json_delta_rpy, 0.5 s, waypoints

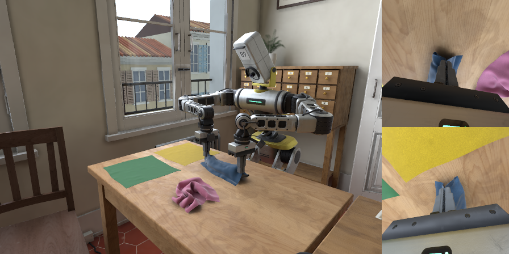R 437 -67 792, 0 0 -100, -98 20 0, 3. L 480 169 794, 0 0 -100, 98 -19 0, 3. Base. Camera 1269 690 1210, -67 -70 -24, -72 69 -1

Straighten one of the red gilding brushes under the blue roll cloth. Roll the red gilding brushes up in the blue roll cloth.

{"right": {"position": {"x": -1.4, "y": 1.4, "z": 2.0}, "rotation": {"roll": 0.1, "pitch": -0.1, "yaw": 0.2}, "grip": 0.04}, "left": {"position": {"x": -1.4, "y": 1.4, "z": 2.0}, "rotation": {"roll": -0.1, "pitch": 0.5, "yaw": -0.5}, "grip": 0.00}, "base": {"forward": -0.2, "left": 0.0, "turn_left": 0.0}}
